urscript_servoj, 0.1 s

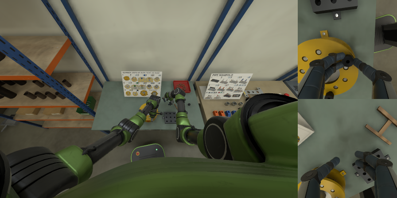R joints 16 8 76 38 -70 106, 537 -289 918, 0 0 -100, -66 -75 0, 34, tips 0 -26 145, 12 25 146, -12 25 147. L joints -42 29 44 14 -109 20, 411 -110 906, 1 -1 -100, -93 37 -1, 16, tips 0 20 144, 12 -13 146, -12 -13 146. Torso joints 839. Base. Head -11 60. Camera 99 -13 1828, 49 -9 -87, -19 -98 0
servoj([0.2878, 0.1390, 1.3312, 0.6698, -1.2175, 1.8509]) # right
rq_move(186) # right
set_thumb([0.000, -0.026, 0.145]) # right
set_index([0.012, 0.025, 0.146]) # right
set_middle([-0.012, 0.025, 0.147]) # right
servoj([-0.7344, 0.4986, 0.7691, 0.2375, -1.9098, 0.3525]) # left
rq_move(222) # left
set_thumb([0.000, 0.020, 0.144]) # left
set_index([0.012, -0.013, 0.146]) # left
set_middle([-0.012, -0.013, 0.146]) # left
set_torso([0.839])
set_base([0.000, 0.000, 0.0000])
set_head([-0.1862, 1.0496])

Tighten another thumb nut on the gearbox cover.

servoj([0.2889, 0.1384, 1.3324, 0.6707, -1.2188, 1.8505]) # right
servoj([-0.8288, 0.5274, 0.7188, -0.1751, -1.9214, -0.2655]) # left
rq_move(251) # left
set_thumb([0.000, -0.011, 0.128]) # left
set_index([0.012, 0.015, 0.131]) # left
set_middle([-0.012, 0.012, 0.133]) # left
